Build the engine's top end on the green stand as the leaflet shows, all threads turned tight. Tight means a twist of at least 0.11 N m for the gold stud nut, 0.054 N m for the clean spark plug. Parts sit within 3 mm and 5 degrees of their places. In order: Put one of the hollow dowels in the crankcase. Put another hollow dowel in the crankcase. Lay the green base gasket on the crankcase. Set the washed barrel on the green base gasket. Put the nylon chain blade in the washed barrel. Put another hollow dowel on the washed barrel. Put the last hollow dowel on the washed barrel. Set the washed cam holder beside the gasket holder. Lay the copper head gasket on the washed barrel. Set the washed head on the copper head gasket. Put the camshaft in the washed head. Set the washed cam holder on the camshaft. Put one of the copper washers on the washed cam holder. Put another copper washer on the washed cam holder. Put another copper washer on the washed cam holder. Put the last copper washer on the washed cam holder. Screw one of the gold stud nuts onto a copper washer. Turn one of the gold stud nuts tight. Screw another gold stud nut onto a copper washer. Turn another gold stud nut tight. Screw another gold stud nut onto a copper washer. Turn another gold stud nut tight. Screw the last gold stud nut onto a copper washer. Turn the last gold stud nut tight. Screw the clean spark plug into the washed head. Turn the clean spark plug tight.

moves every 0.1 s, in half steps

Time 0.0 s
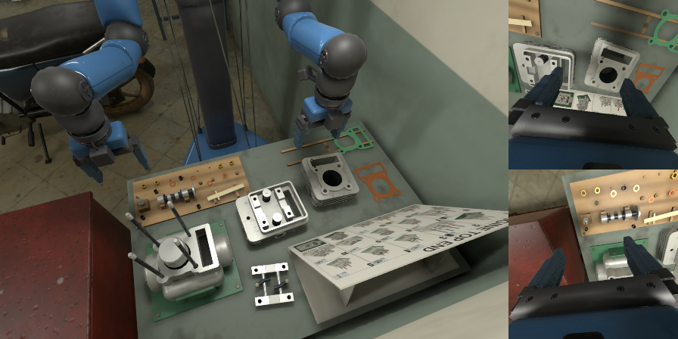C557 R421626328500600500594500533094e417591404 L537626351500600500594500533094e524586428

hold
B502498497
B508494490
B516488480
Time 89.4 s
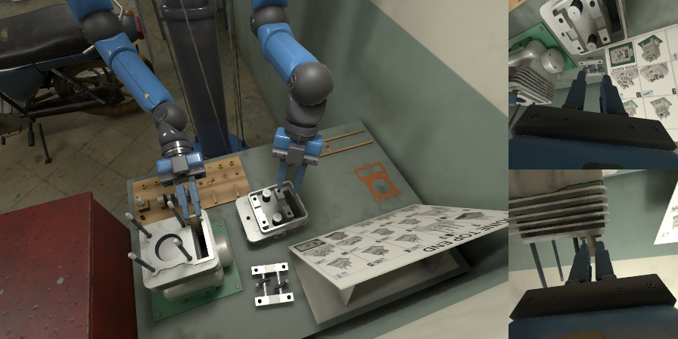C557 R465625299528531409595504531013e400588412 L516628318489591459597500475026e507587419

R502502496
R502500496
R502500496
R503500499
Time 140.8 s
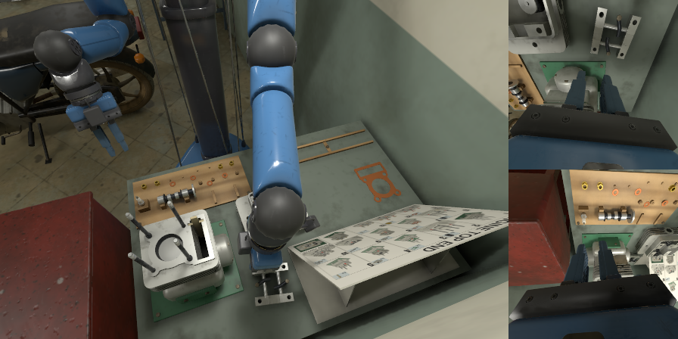C557 R414628343522591464586500551021e397600440 L497644283486599498512499401027e505574363

R500536500e500538500 L500536500e500538500
R500536500e500538500 L500536500e501536498
R499534502e500538500 L500534500e501536498
R499534502e500538500 L500536500e500538500
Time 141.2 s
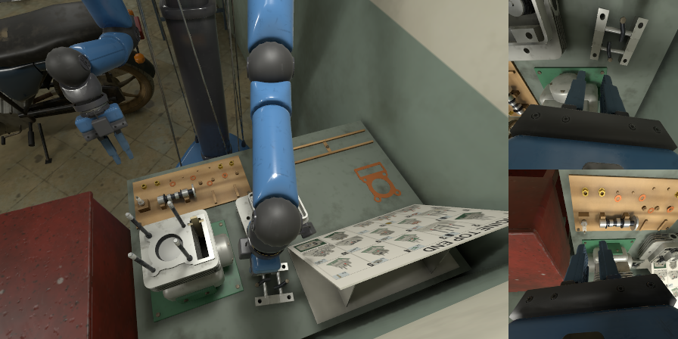C557 R414635343522591464586500551021e397608440 L497651283486599498512500401027e505582363

R500538500e500540500 L500538500e500538500
R500538500e500540500 L499538502e500538500
R500538500e500538500 L500536500e500538500
R500538500e500538500 L500538500e500538500
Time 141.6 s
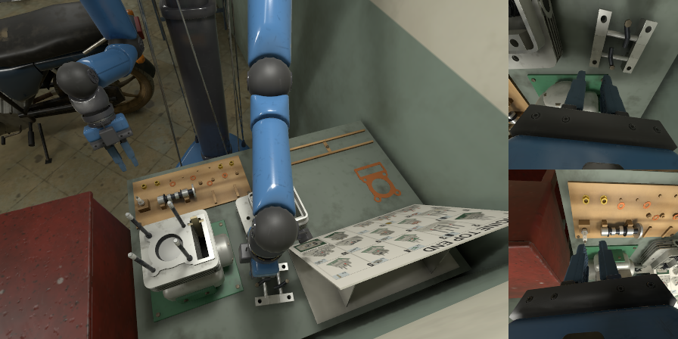C557 R414644343522591464586500551021e397617440 L497661283486599498512499401027e505591363

R500532500e499540497 L500532500e500538500
R500520500e500536496 L500520500e499536502
Re499520497 Le500520500
hold
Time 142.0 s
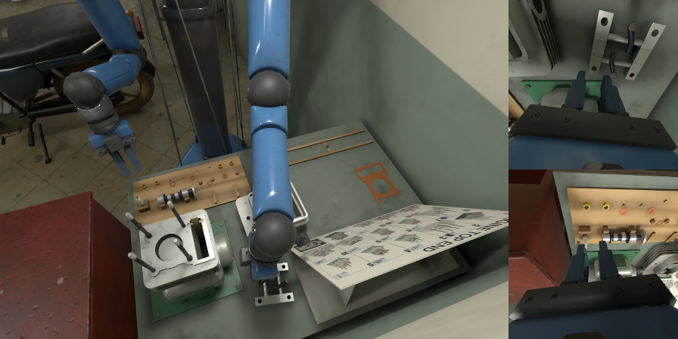C557 R414649343522591464586500551021e397624439 L497665282486599498512499401027e505598363

L501500503
hold
hold
L498516499
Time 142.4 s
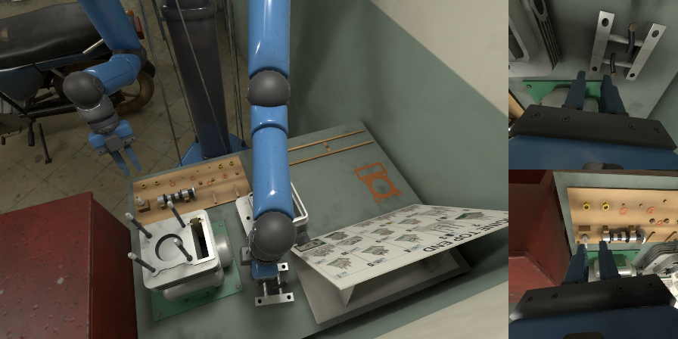C557 R414649343522591464586500551021e397624439 L497665283486599498512499401027e505598363

L498530499
L498538499
L499538497
L501530498
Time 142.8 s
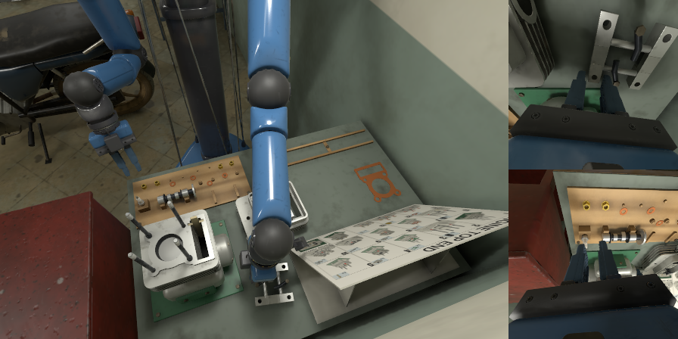C557 R414649343522591464586500551021e397624439 L497673282486599498512500401027e505595361

L500520500
L500510500
L500502500
hold
hold
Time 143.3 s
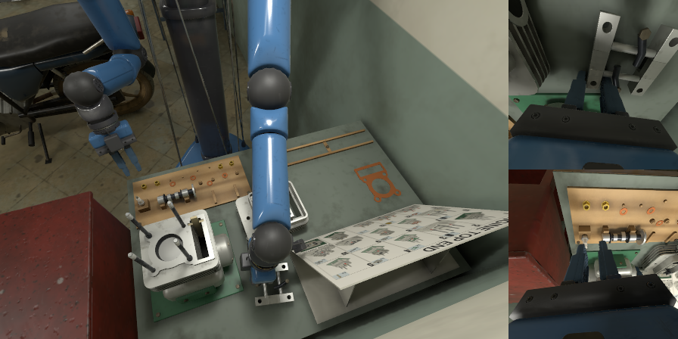C557 R414649343522591464586500551021e397624439 L497676282486599498512499401027e505594360

L500500500501500498473
hold
hold
L499500502
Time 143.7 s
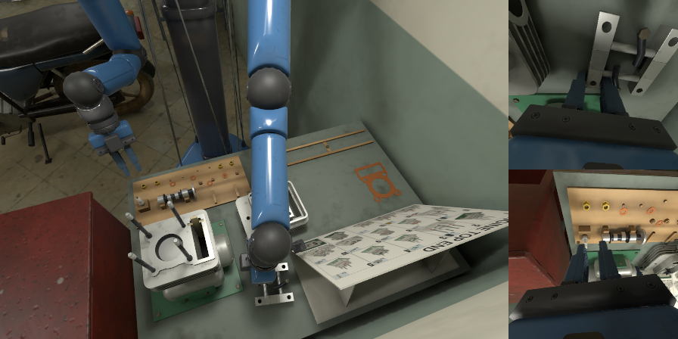C557 R414649343522591464586500551021e397624439 L497676282487599498512500401027e505593359

hold
hold
hold
hold
L500486500
